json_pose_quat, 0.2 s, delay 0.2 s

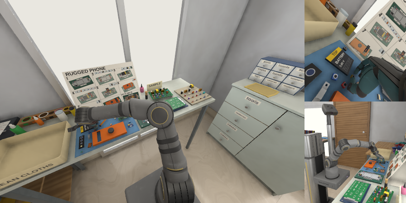R 504 241 855, 0 0 -100, 100 -7 0, 5, tips 15 27 91, 15 52 92, 6 36 62. Base. Camera 16 120 1351, 69 -35 -63, -46 -89 0
{"arm": {"position": [0.504, 0.241, 0.855], "rotation": [0.001, 0.731, 0.683, 0.000], "gripper": 0.005, "thumb": [0.015, 0.027, 0.091], "index": [0.015, 0.052, 0.092], "middle": [0.006, 0.036, 0.062]}, "base": [0.000, 0.000, 0.000]}

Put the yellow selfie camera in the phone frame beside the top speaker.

{"arm": {"position": [0.504, 0.241, 0.854], "gripper": 0.000, "thumb": [0.015, 0.032, 0.091], "index": [0.015, 0.046, 0.092]}}
